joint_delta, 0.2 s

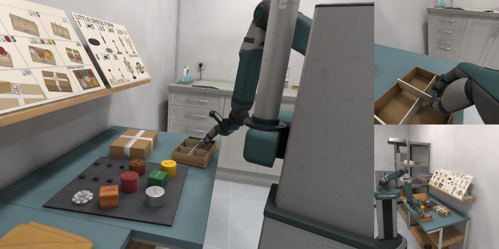R joints -55 55 119 -39 54, 336 464 51, -22 55 -81, 96 25 -9, 0, tips 16 40 124, 22 52 122, 6 51 120. Torso joints 680. Base. Camera -576 110 439, 86 42 -30, 46 -89 6

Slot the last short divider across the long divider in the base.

R500517490492500500t501517493i498491495m499491495 B500500500
